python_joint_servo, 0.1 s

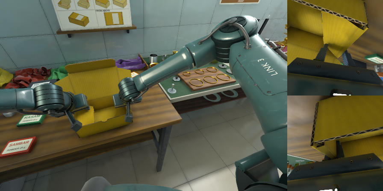R joints 107 22 -125 104 -120 56 -85, 539 -87 27, 56 1 -83, -2 100 -1, 9. L joints 106 33 -118 110 -122 57 -86, 536 107 60, 58 -9 -81, -1 99 -12, 46. Torso joints 261. Base. Camera 109 -28 439, 72 -25 -64, -33 -95 0
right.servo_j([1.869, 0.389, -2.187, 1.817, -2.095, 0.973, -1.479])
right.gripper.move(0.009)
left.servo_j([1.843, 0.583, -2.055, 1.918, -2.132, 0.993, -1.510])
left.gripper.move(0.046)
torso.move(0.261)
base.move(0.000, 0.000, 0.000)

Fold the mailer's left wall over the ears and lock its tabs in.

right.servo_j([1.871, 0.390, -2.188, 1.823, -2.110, 0.975, -1.469])
right.gripper.move(0.000)
left.servo_j([1.837, 0.476, -2.111, 1.869, -2.136, 1.102, -1.529])
left.gripper.move(0.042)
